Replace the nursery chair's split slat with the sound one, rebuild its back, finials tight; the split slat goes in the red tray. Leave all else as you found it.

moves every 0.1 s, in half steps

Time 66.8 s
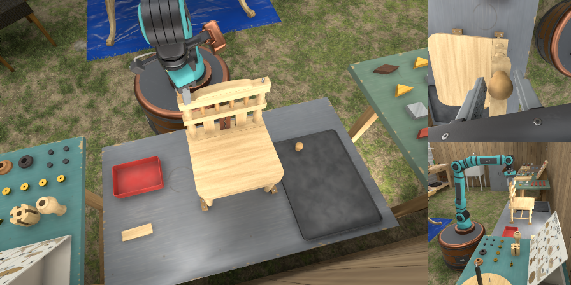C562 R475638363500600500459500591040

R498496503498638499500
R499498504501640498500
R498498504500640498500
R498498502500638498500
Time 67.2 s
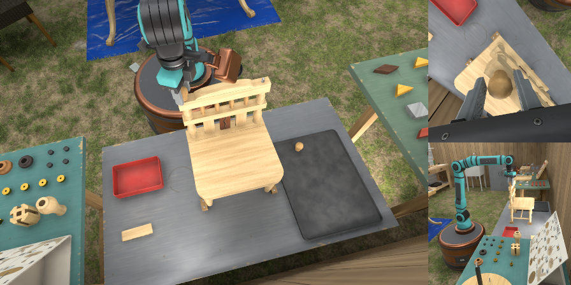C562 R474638363500600500540500591040

R499498503498638501500
R499498503498638501500
R498496504499638501500
R498496503500638500500
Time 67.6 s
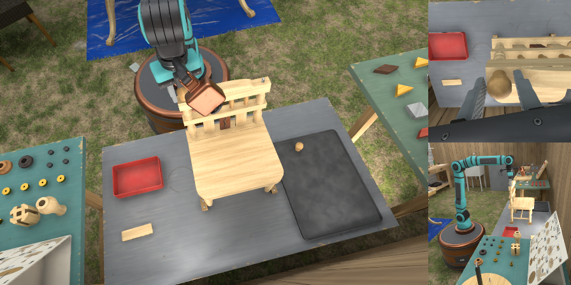C562 R475638363500600500595500532040

R497496501500640500500
R498498502500640500500
R498498502498640500500
R499498504498638500500
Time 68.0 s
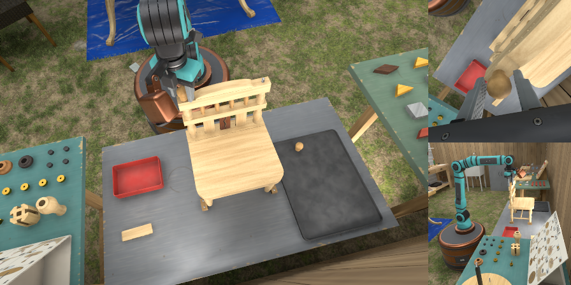C562 R474638363500600500587500451040

R499496503500638500500
R500498503500638500500
R499498501501638501500
R499498502502638501500
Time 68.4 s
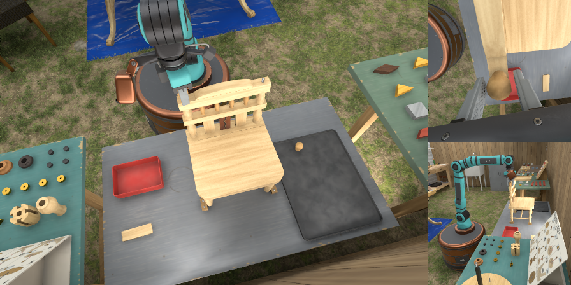C562 R474638363500600500522500403040

R499496502500638500500
R498498502500640500500
R498496504500640500500
R499498502502640499500
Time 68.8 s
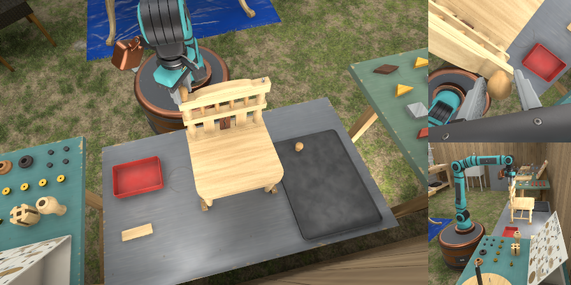C562 R474638363500600500443500418040

R498498501502638499500
R498498501500608500500
R498496503500564500500
R498496504
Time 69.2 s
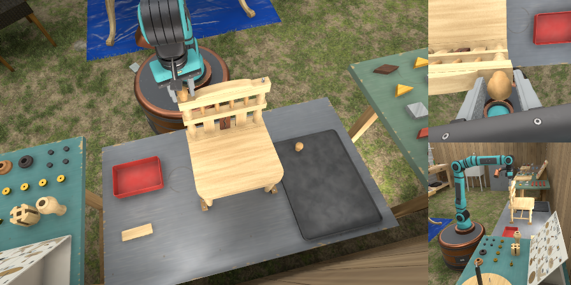C562 R475638363500600500407500464040

R498498504501504498460
R499498502
R499498502500500500500
hold
R499498502500500500500
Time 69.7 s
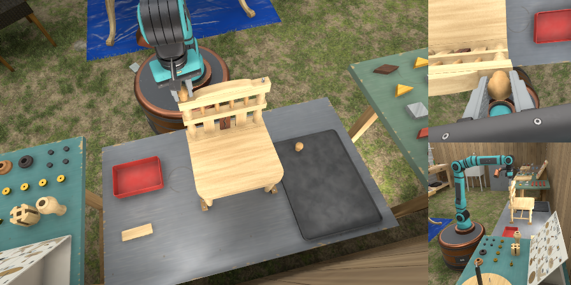C562 R475638363500600500406500465029

R497498501500470500500
R497498501500426500500
R497498501500386500500
R499498502500366500500
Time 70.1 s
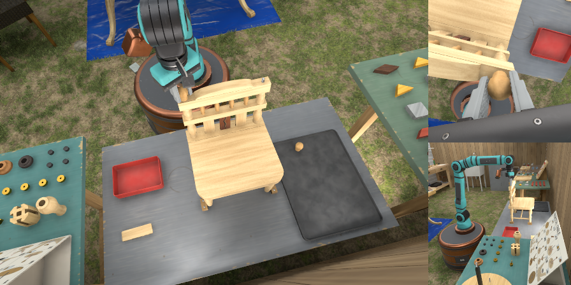C562 R475638363500600501430500428029

R499498502500360500500
R498498501500360500500
R498498501500360500500
R498498500500360500500
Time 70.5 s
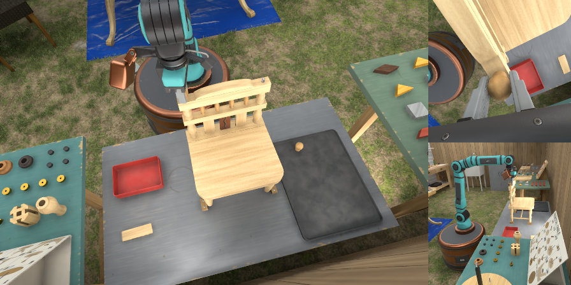C562 R475638363500600501507501400029

R498498500500360500500
R498498500500360500500
R497498501500360500500
R497498501500360500500
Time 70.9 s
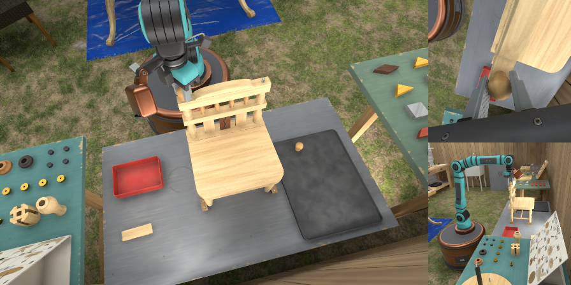C562 R475638363499600500578501438029

R497498500500360500500
R497498499500360500500
R497496499500360500500
R498496498500360500500
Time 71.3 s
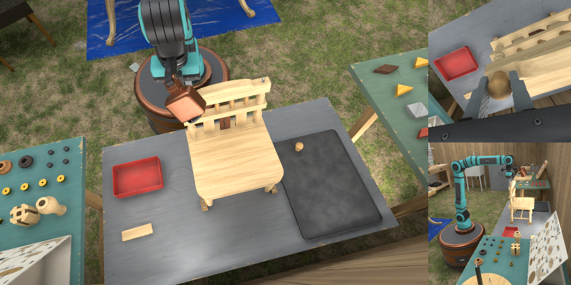C562 R474638363499600500599501516029

R498498498500360498500
R498498499499360498500
R500498500498360499500
R500498500498360499500
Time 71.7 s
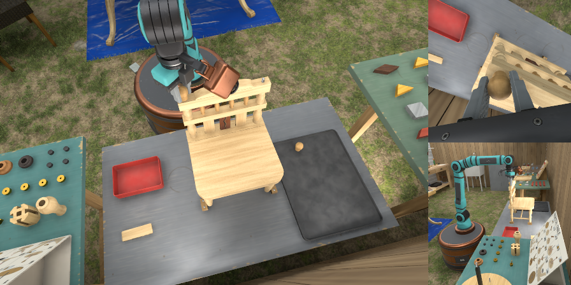C562 R474638363500600500554501584029

R500498500500360500500
R500498500500360500500
R500498500500360500500
R500498500500360500500
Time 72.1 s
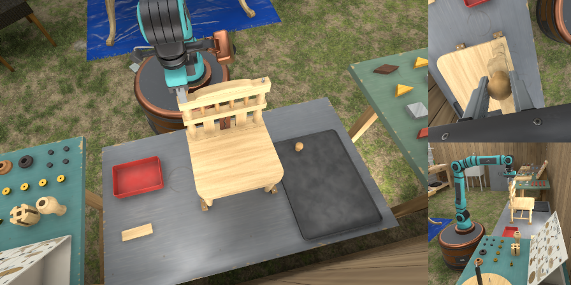C562 R474638363500600500474500597029

R500498500500360500500
R499496502500360500500
R499496502500360500500
R499496501500360500500
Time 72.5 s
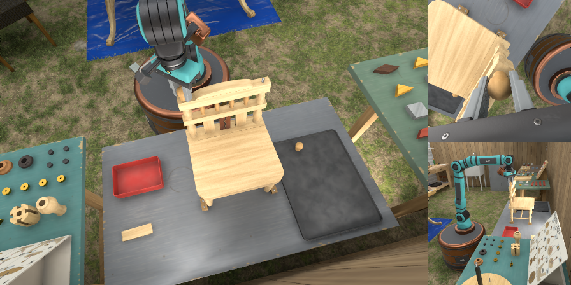C562 R474638363500600500411500546029

R499498503500388500500
R499498503500434500500
R498498502500474500500
hold
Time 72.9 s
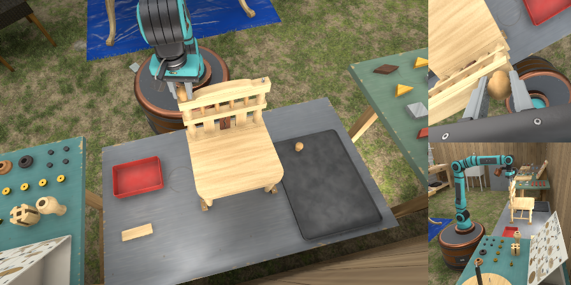C562 R474638363500600500400500508029

hold
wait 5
R498498502500500500511
hold
hold
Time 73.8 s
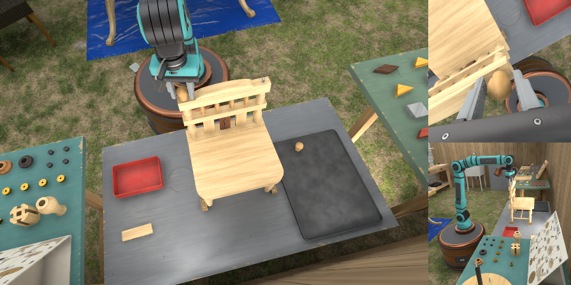C562 R474638363500600500400500508040

hold
R498498504500510500500
R498498504500550500500
R498498502500596500500
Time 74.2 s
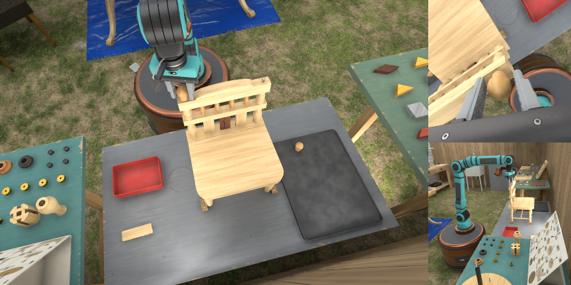C562 R474638363500600501403500523040

R498496502498628500500
R499496503500638500500
R499496503499638498500
R499498501499638499500
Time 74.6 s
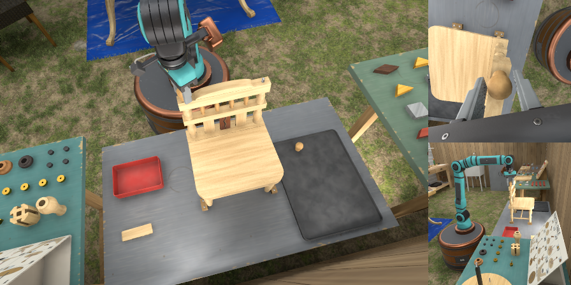C562 R475638363500600500450500586040

R499498502498638499500
R498498504500640500500
R497498503500640500500
R498498502500638500500
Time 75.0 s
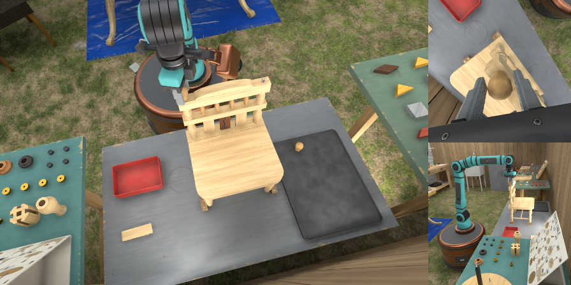C562 R474638363500600500531500595040

R498496502498638500500
R499496503497638499500
R498496504497640500500
R497498503499638499500
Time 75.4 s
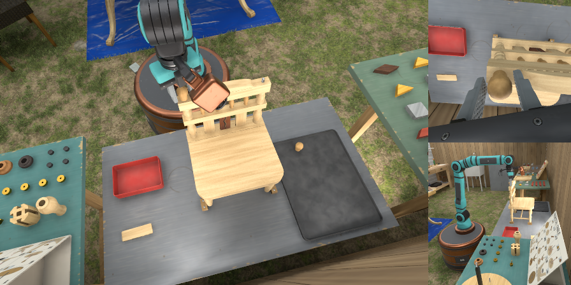C562 R474638363500600500591500541040

R498498503500638500500
R499498502500638500500
R500498502500640500500
R498496502500640500500
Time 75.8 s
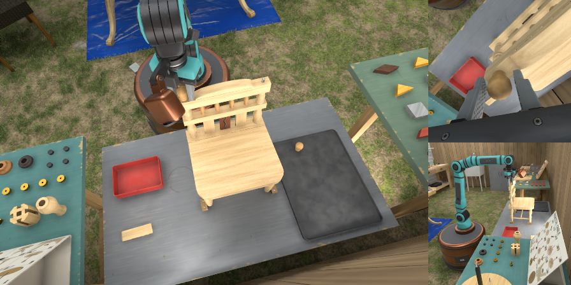C562 R474638363500600500592500460040

R499496503500638500500
R498496504500638500500
R499498501500638500500
R499498502502638501500
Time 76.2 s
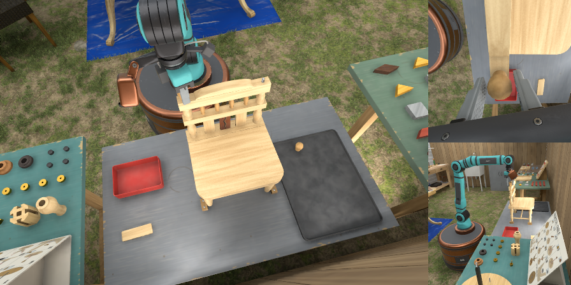C562 R474638363500600500532500405040

R499498502502638501500
R500498502502638500500
R498498504500640500500
R498496502500640500500
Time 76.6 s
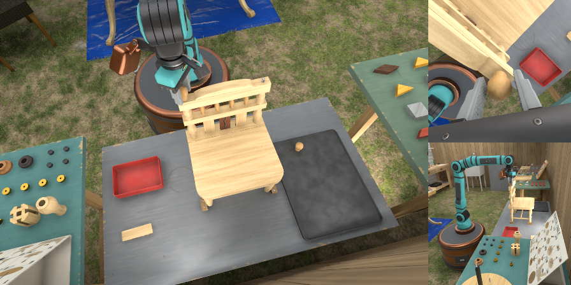C562 R474638363500600500452500412040

R497496503500640500500
R498496501500628500500
R499498501500588500500
hold
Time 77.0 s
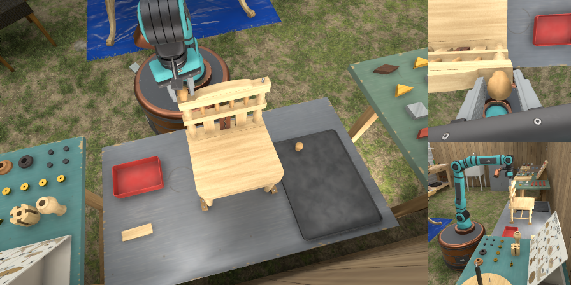C562 R474638363500600500407500463040

hold
R499498504501500498460
hold
hold
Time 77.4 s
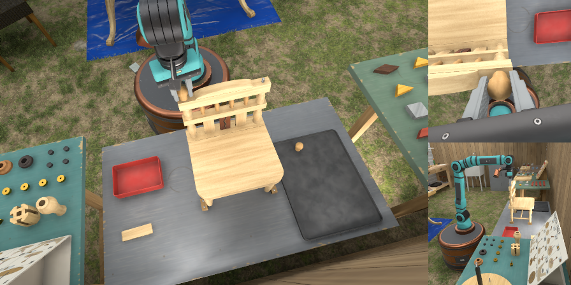C562 R475638363500600500407500464029

hold
R497498503500490500500
R497496503500450500500
R497496503500406500500
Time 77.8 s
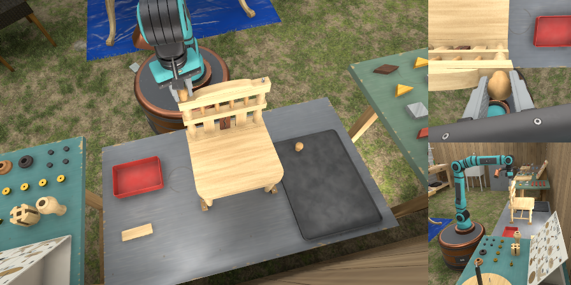C562 R475638363500600500413500451029

R496496503500372500500
R498496503500362500500
R497494503499360501500
R497494502498362501500
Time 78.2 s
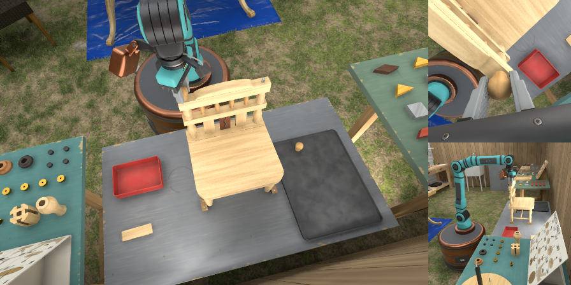C562 R475638363500600500476501403029

R496494501498362501500
R496494503500362500500
R498492502498360500500
R498492501498360499500
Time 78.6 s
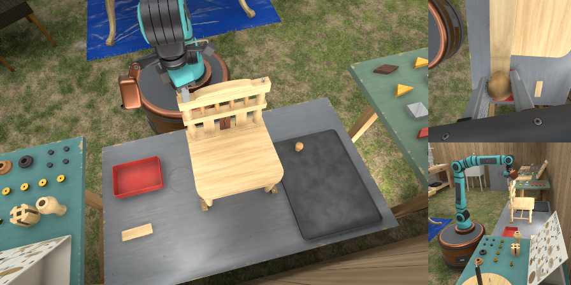C562 R475638363500600501556501417029

R497492501498362499500
R497492500498362499500
R497492500497362500500
R498492501497360499500
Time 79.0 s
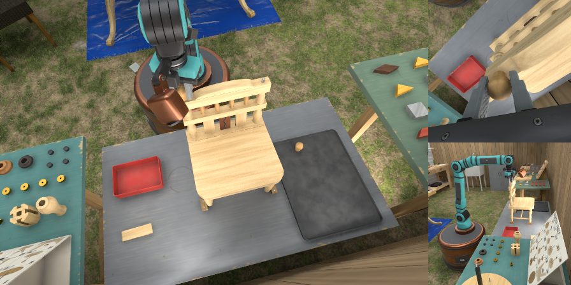C562 R474638363500600500599500486029

R498492500498360500500
R498492500500360500500
R498492500500362500500
R497492501500362500500
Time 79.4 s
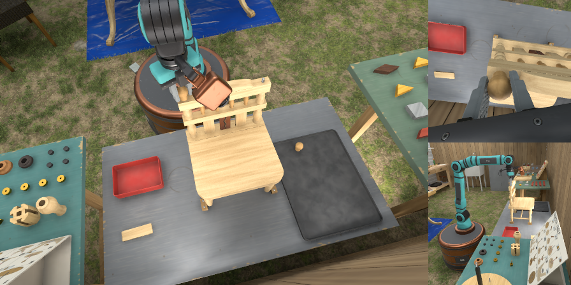C562 R474638363499600500577500564029

R499492502498362499500
R499492501499362499500
R498492501500360500500
R498492501500360500500
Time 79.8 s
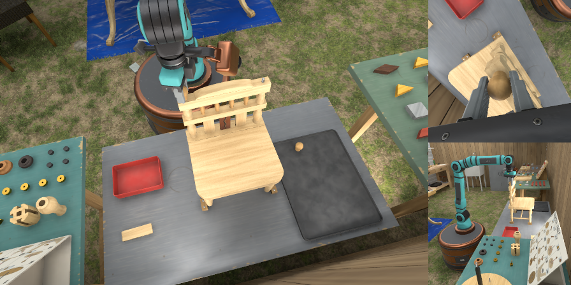C562 R474638363500600500505500600029

R498492502500360500500
R500492502500362500500
R499492502500362500500
R499492502500362500500
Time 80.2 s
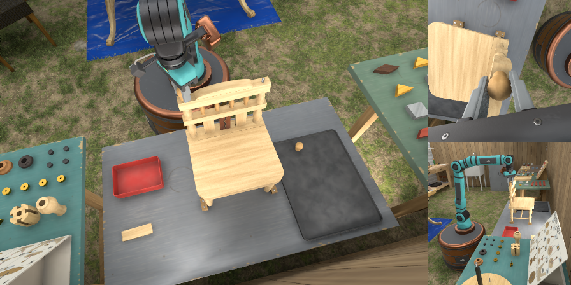C562 R474638363500600500429500571029

R499492502500362500500
R498492501500372500500
R499492503500412500500
R499492502500456500500
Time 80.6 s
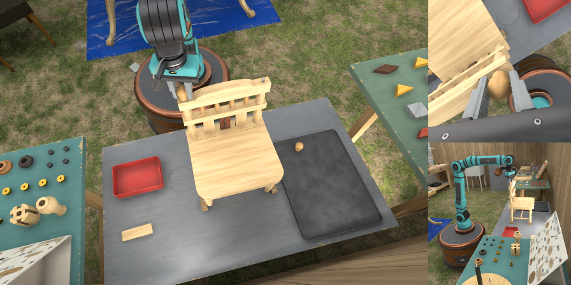C562 R474637363500600500401500510029

hold
hold
hold
R498498502
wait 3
R498498502500500500511
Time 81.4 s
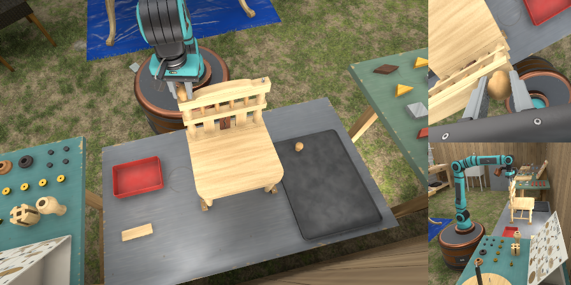C562 R474637363500600500400500508029

hold
hold
hold
R498496502500504500500
R498494502500538500500
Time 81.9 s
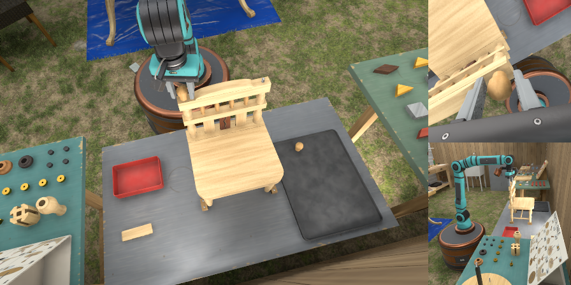C562 R474637363500600500400500510040

R498492502500582500500
R499494504500616500500
R499496502500630500500
R499498503500632500500
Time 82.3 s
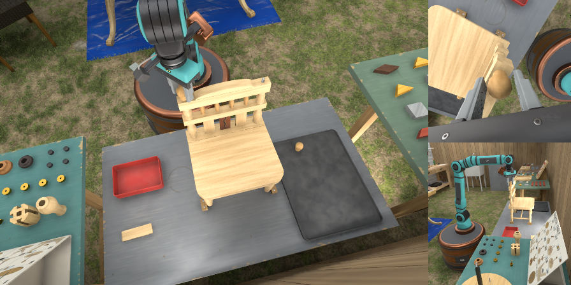C562 R474637363500600500427500569040

R498500501500632500500
R497500503498630499500
R498498503498630499500
R499498504498632499500
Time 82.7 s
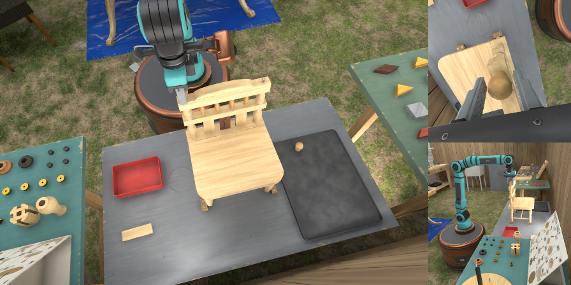C562 R474637363500600500497500600040

R500498502500632500500
R498500502500632500500
R499498502500630500500
R497498504497630499500
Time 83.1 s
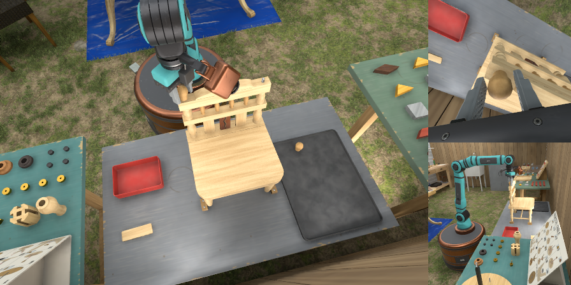C562 R474637363500600501569500572040

R498498504497630500500
R497498503498632499500
R499496502500632500500
R499496502500632500500
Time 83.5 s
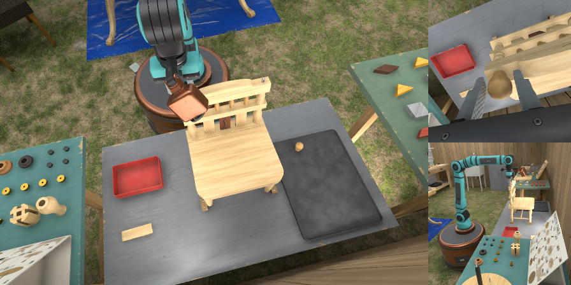C562 R474637363500600500600500502040

R500498502500630500500
R498498502500630500500
R499498502500626500500
R498496501501592502500
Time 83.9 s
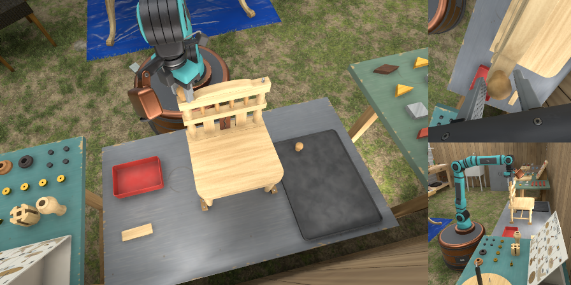C562 R474638363500600500573500431040

R498496504500550500500
hold
R497498503500502500460
hold
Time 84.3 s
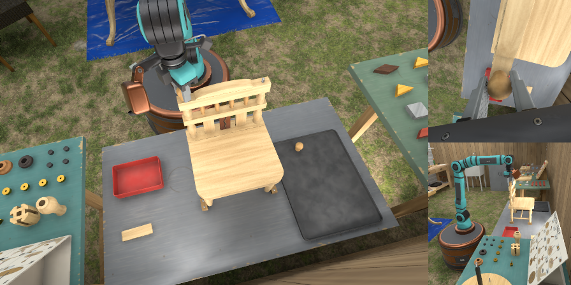C562 R474637363500600500563500422029

hold
hold
R499498502500494500500
R499498502500460500500
R499498502499418502500
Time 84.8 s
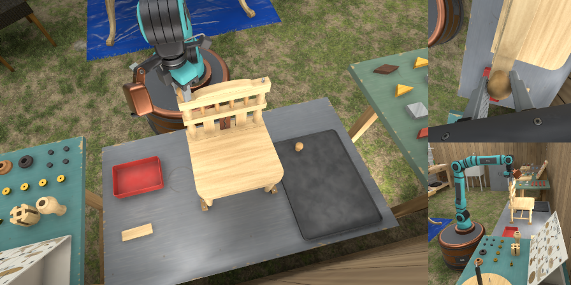C562 R474637363500600500572500430029

R499498501499384501500
R498496501500372500500
R498496501500368500500
R499496503500368500500
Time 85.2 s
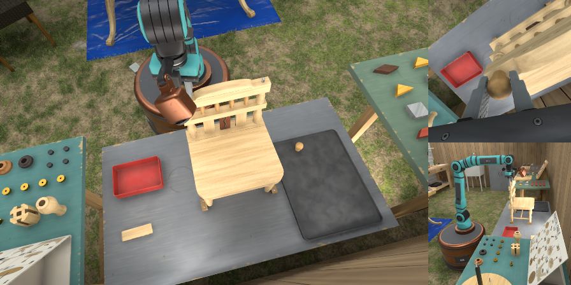C562 R474637363500600500600500499029

R498496502500368500500
R498494502500370500500
R498494501500370500500
R499494502500368500500
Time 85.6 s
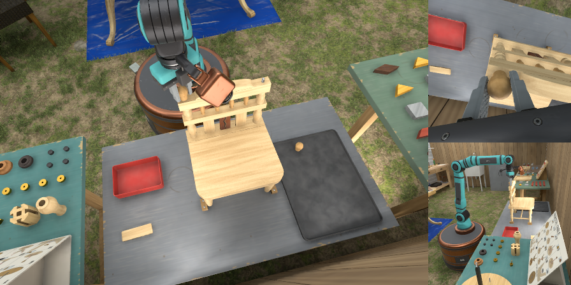C562 R474637363500600500571500570029

R499494502500368500500
R498492501500368500500
R498492501500368500500
R499492502500368500500
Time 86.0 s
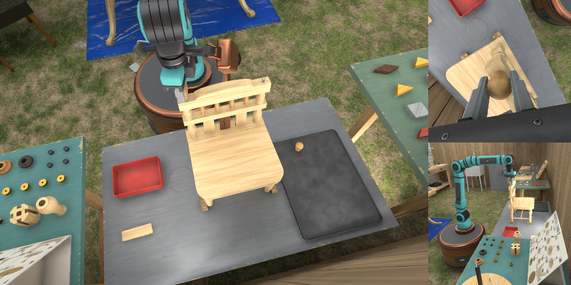C562 R474637363500600500500500600029

R498492502500368500500
R498492502500370500500
R498492501500370500500
R499492502500370500500
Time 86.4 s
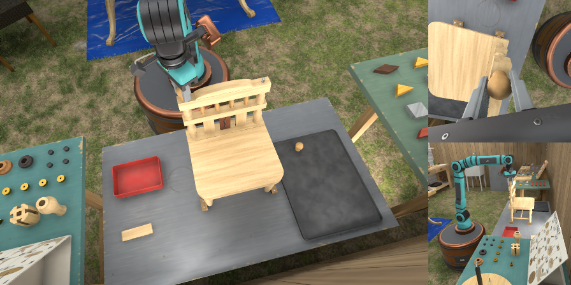C562 R474637363500600500429500571029

R499492502500368500500
R498492501500372500500
R498496501500408500500
R499498502500452500500
